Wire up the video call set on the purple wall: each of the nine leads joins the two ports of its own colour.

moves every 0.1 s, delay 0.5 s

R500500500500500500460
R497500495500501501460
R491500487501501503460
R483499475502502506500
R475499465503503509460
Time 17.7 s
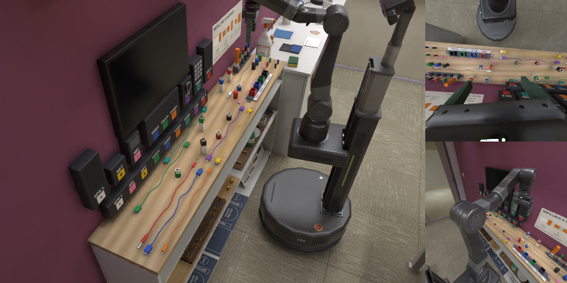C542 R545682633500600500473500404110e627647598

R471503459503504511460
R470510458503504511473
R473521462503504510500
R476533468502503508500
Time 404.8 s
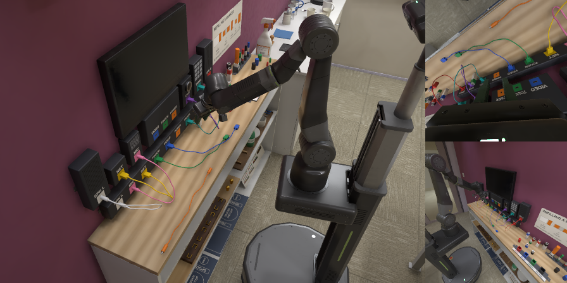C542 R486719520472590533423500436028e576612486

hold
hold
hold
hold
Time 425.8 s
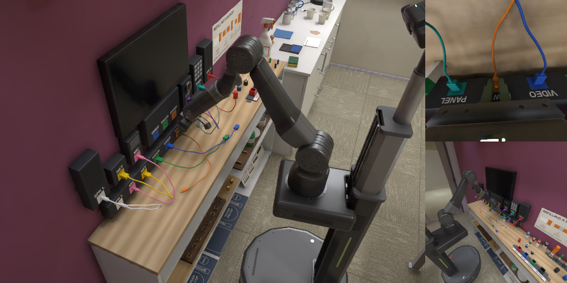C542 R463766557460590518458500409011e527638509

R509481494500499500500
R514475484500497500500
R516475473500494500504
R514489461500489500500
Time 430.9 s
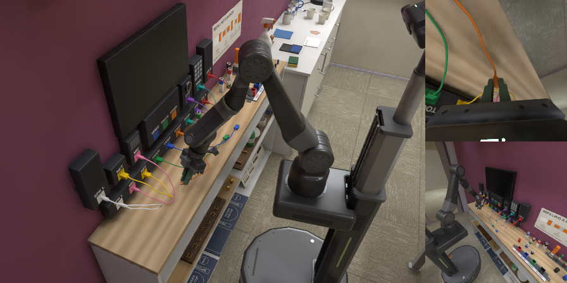C542 R471763482464591478553500415011e532629480

R508459538500516500500
R508461540500516500500
R509464543500516500500
R510469546500517500500
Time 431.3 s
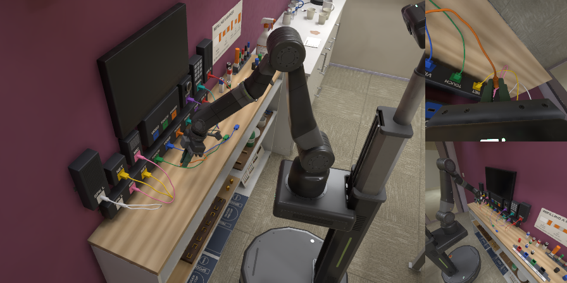C542 R472740486461591485535500406011e552618478

R510475549500518500500
R511481552501519500500
R510489554501519500500
R507498554501519500500
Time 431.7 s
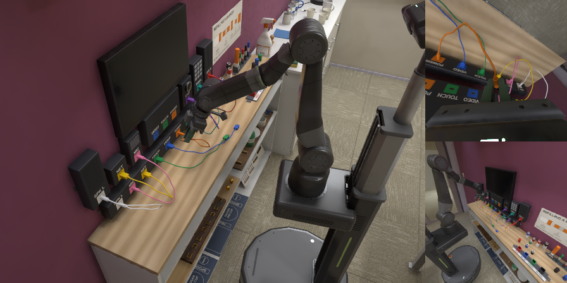C542 R475723502458591494512499401011e567613480

R500513548500517499500
R490529538500513500500
R483540527501510500500
R481542519501507500500
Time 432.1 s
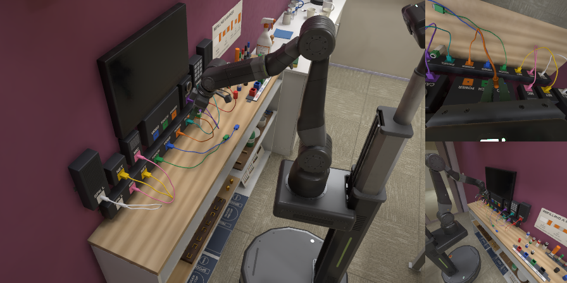C542 R479713524458591506485499401011e574612482

R483537512500504500500
R489530507500502500500
R494519502
hold
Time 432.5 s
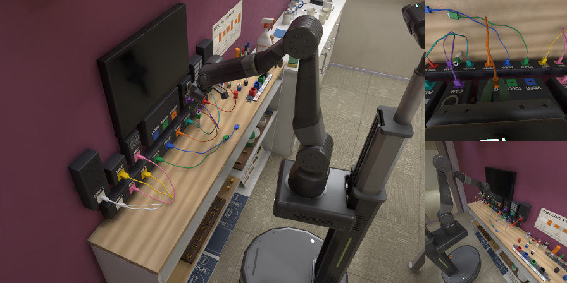C542 R478720543461591514463499407011e566614489

R501500499
hold
hold
hold
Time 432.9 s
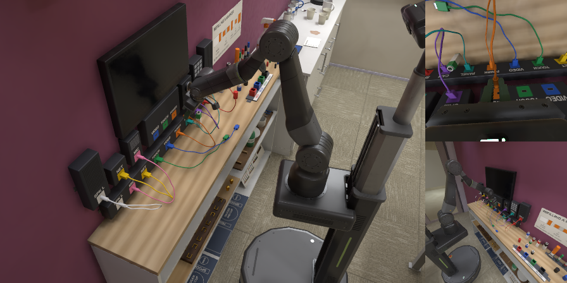C542 R471735548462591517458499409011e551620496

hold
R494499502501500501500
R488498504501500502500
R485498505
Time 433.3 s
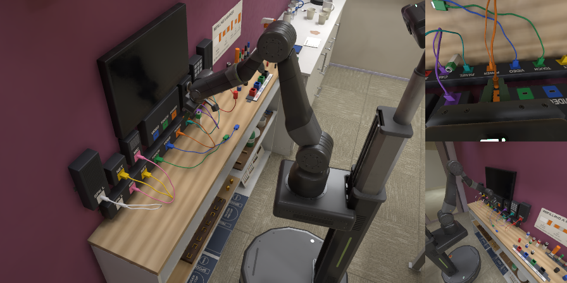C542 R471736548462591517458499409011e549621496

R486499506501501501500
R491499504
R495499502
R497498501
R497499502
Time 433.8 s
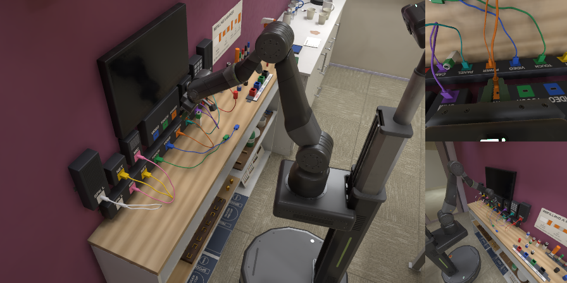C542 R468736549461590518458500409011e547622497

R495499503
R492499504
R487499506
R483499508
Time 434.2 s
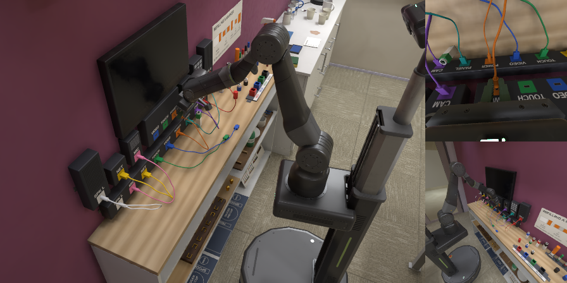C542 R464736551460590519457500410011e544623498

R484500507
hold
R492499503
R497499501
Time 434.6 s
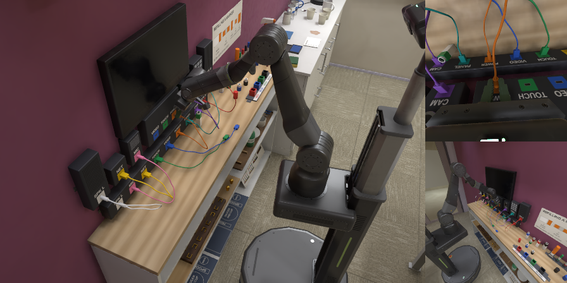C542 R462736552462591518457500410011e543624498

R498499501
hold
hold
R498499500
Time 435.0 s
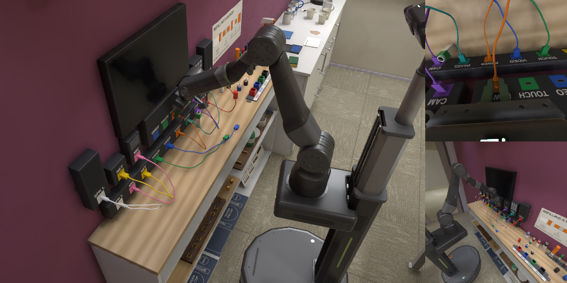C542 R461736552463591518457500410011e541626499

R500499500500499501510
hold
R500499500501500501500
hold
hold
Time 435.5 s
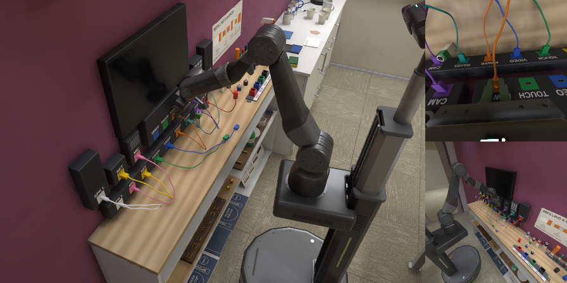C542 R461736552461590518457500410011e542625499

hold
R502498499
R505490497
R510481496500501500500
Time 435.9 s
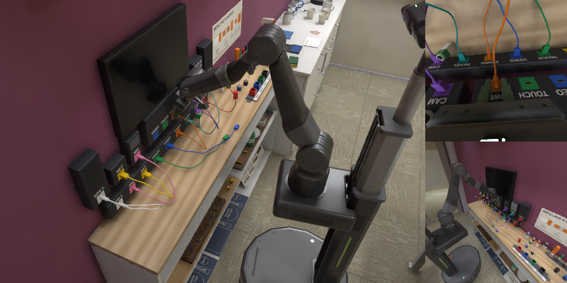C542 R460736552461590519458500409021e542625499

R519474498500504500500
R527474501500508500511
R531488508500513500500
R531503513499517500500
R528509515499519500500
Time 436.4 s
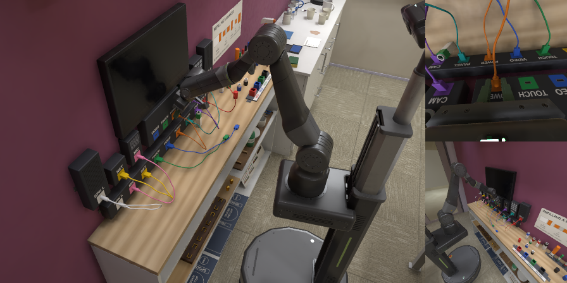C542 R461734552461590519458500409021e543624498

R527507514500519500500
R525504513500518500500
R523502512500518500500
R523501512500519500500
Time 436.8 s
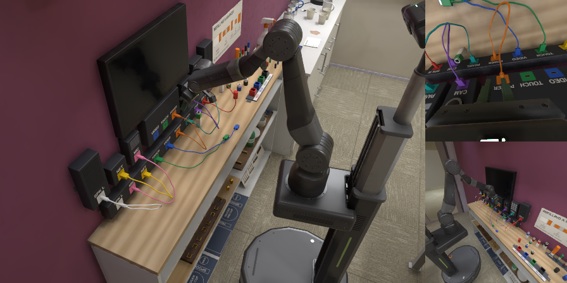C542 R471725553463590523447500415021e553619495

R523501511500519500500
R522500511500519500500
R522501511500519500500
R523501511500519500500
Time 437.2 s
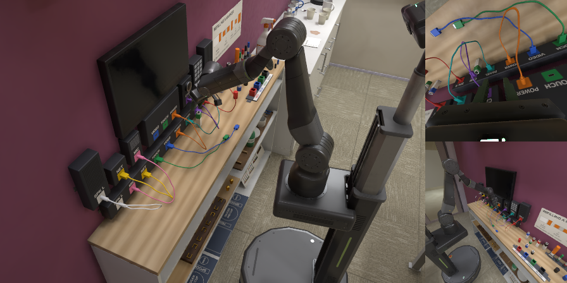C542 R483729559470590531426499433032e556618496

R523501511500519500500
R523501510500519500500
R523501510500519500500
R523501510500519500500
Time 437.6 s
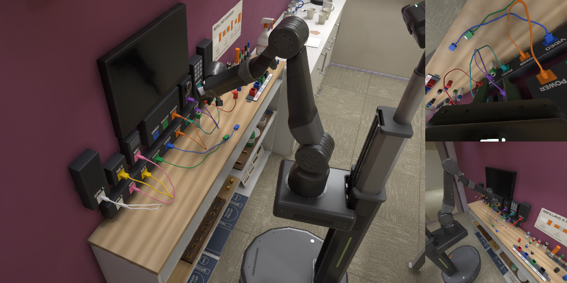C542 R492729564480590538410499456032e557618496

R523501510500519500500
R523502510500518500500
R523505511500518500500
R525517511500518500500
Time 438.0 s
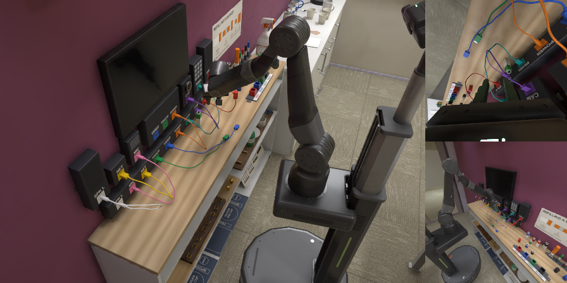C542 R502730569491590542401499483032e558618498

R526530512500517500500
R524541511500513500500
R520548509500509500500
R517549508500506500500
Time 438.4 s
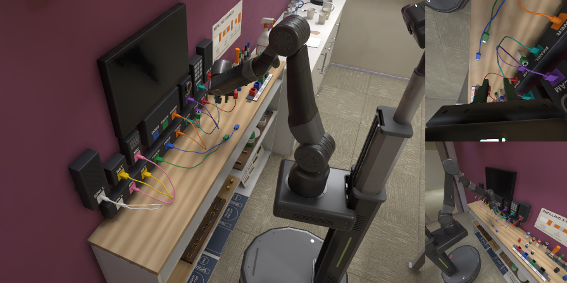C542 R511731574503591542401498511032e558618500

R516546507500505500500
R513537505500504500500
R509526503
R505513500500501500500
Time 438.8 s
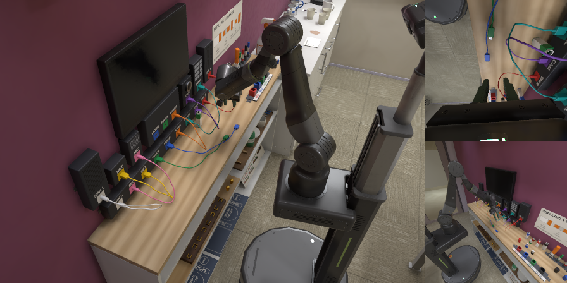C542 R521740579512591540405498533032e553622508

hold
hold
hold
hold
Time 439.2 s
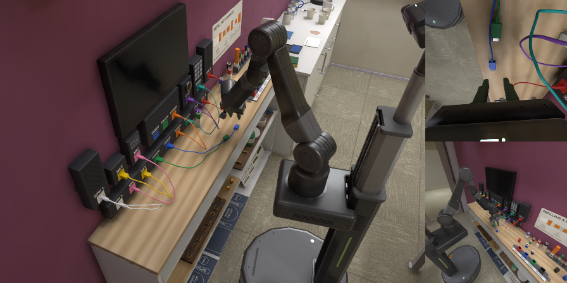C542 R528762583517591538409499542032e545631521

hold
hold
hold
hold
R501507498500501500500
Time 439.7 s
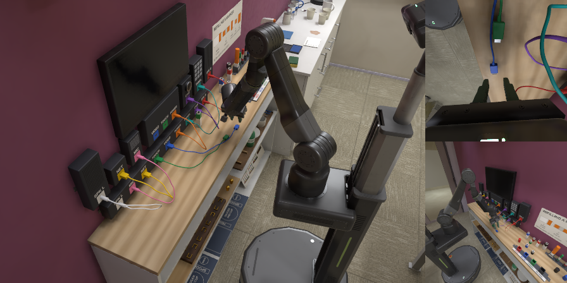C542 R529766583517591538410499543032e544633523

R502515498500502500500
R502519498
R502519498500501499500
R501517499
R500514499
R501508499
R501502499
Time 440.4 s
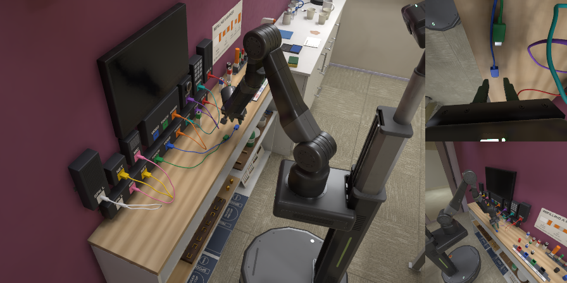C542 R530770583518591538410499544032e542635525

hold
R501499499500500500468
hold
hold
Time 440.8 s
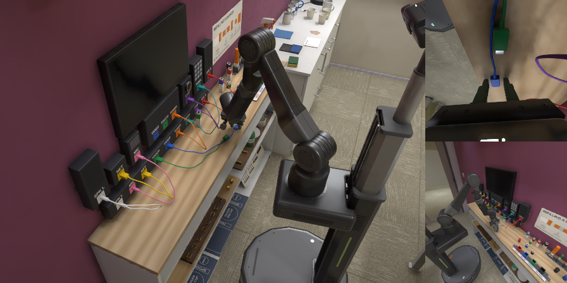C542 R530777582519591538411500545032e538641530

hold
R500498499
R499489498
R498478496
R497464494501498501500
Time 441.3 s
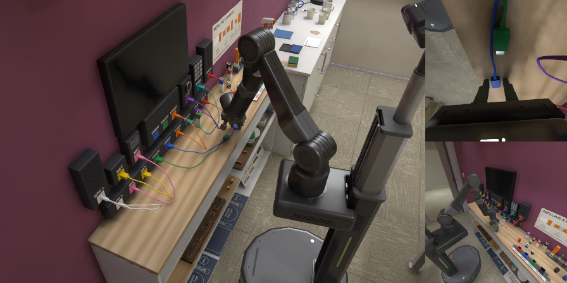C542 R530778582519591538411500545030e538641530

R495454492501496500500
R492450489500490500500
R488451486500485500500
R487454484500482500500
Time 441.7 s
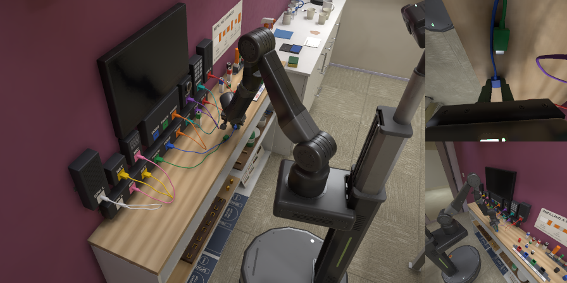C542 R530776582519591538411500545018e539640529

R485458482500481499500
R483461479500481499500
R480464476500482500500
R478466473500482500500
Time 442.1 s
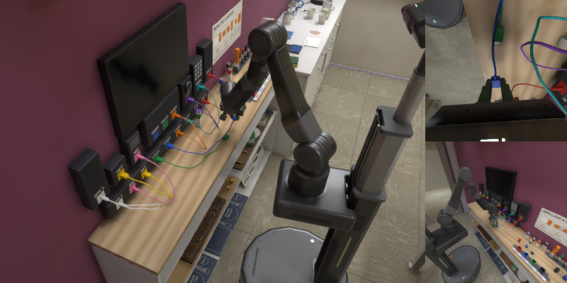C542 R527758579515591539407499538018e547628517

R477468472500481500500
R476469471499481500500
R476470470499481500500
R475473469500481500500
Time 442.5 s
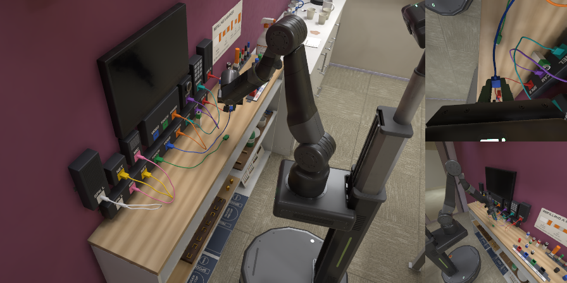C542 R520740572505590542401500511018e558619502

R473476467500481500500
R470480464500482500500
R469485461499482500500
R467489459499481501500
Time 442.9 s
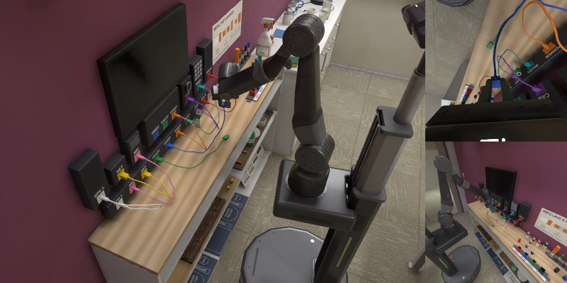C542 R510726560493590542401500483018e568614491

R466492457500481501500
R465494456500481500500
R465496456499481500500
R464501460499481500500
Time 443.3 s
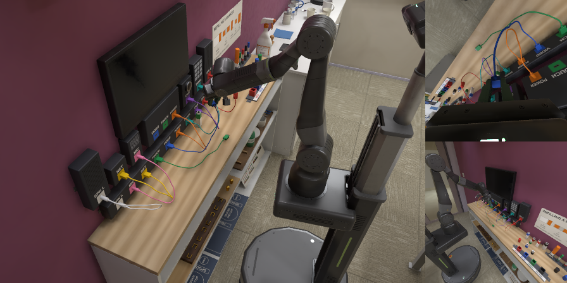C542 R498715546482590539410501457018e575612484

R463509465500482500500
R463523476500484500500
R465536488499486501500
R469541497499488501500
